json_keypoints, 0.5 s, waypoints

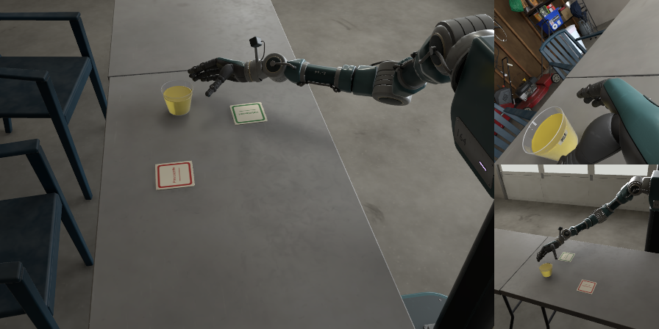R 530 -626 71, 89 30 -34, 32 -95 1, 96, tips 15 -12 123, 21 106 124, 4 106 125, -13 107 122, -28 104 102. Camera 590 599 871, -12 -73 -68, -99 16 0
{"arm": {"points": [422.6, -662.0, 111.3, 511.0, -571.3, 69.9, 548.2, -681.2, 71.2], "thumb": [14.7, -12.1, 123.0], "index": [21.2, 105.9, 124.2], "middle": [3.9, 105.9, 125.4], "ring": [-12.8, 106.7, 122.0], "little": [-27.8, 104.3, 102.1]}}

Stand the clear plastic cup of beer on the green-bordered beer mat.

{"arm": {"points": [484.6, -641.2, 91.3, 573.6, -550.9, 50.0, 610.1, -661.0, 51.1], "thumb": [14.8, -12.2, 123.1], "index": [21.1, 105.3, 124.5], "middle": [3.9, 106.0, 125.3], "ring": [-12.7, 106.0, 122.0], "little": [-27.7, 104.8, 102.6]}}
